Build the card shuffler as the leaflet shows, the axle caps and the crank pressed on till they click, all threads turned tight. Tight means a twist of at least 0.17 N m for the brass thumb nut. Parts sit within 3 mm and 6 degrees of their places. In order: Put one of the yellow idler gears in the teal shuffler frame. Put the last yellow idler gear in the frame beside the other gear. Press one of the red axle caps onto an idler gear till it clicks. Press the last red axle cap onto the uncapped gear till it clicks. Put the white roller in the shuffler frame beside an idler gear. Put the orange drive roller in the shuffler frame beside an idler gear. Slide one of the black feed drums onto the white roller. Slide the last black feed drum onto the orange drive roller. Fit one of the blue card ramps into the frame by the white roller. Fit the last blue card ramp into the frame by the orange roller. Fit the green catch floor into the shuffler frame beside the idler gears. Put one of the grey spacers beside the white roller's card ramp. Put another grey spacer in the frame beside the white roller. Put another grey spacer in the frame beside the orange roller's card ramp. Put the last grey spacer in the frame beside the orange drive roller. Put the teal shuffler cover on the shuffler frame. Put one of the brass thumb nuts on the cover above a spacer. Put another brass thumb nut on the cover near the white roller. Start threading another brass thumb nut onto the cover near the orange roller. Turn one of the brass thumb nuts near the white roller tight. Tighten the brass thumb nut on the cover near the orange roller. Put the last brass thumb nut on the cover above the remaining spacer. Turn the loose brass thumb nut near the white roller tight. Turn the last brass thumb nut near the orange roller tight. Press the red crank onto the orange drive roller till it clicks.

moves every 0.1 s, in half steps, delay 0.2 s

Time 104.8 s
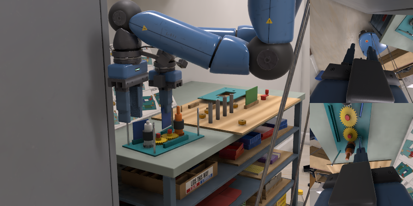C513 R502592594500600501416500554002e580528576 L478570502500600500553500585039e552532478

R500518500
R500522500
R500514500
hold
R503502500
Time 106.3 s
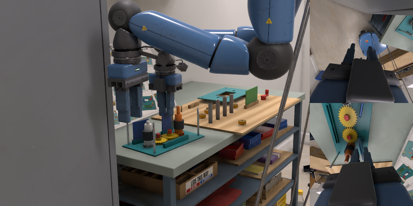C513 R502590594500600500416500554017e580528576 L478570502500600500553500585039e552532478

R568456557
R580482568499504498500
R585498572
R585504572500502500500
R583506571502502499500
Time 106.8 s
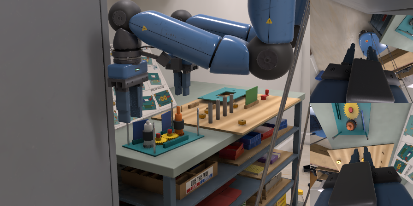C513 R521580610500600500417500556017e593531577 L478570502500600500553500585039e551532478

R583506571502504499500
R585506572
R585508572502502499500
R585508575502504499500
R587508573
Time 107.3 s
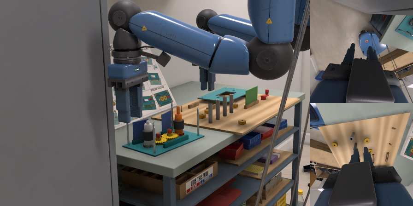C513 R544582629499600500418500558017e602532575 L478570502500600500553500585039e551532478

R585508572502502499500
R585506572502504499500
R585506572
R583508571500502497500
R583508571500502497500
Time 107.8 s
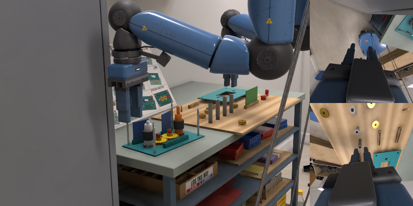C513 R567584649499600500420499560017e603532578 L478570502500600500553500585039e552532478

R580510568502504499500
R564516555
R545518539
R525510521
hold
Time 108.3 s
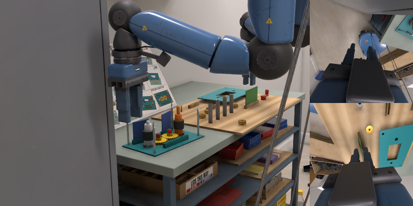C513 R585587665499600500421500562017e603530587 L478570502500600500553500585039e552532478

R502500499
hold
R500500500
hold
R500510500
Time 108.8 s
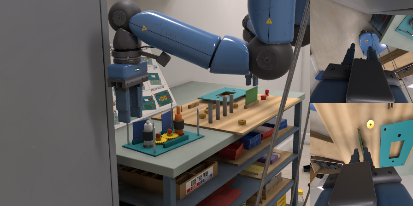C513 R586588666500600500421500562017e603530587 L478570502500600500553500585039e551532478

R500526500
R500534500
R500534500
R500524500
hold
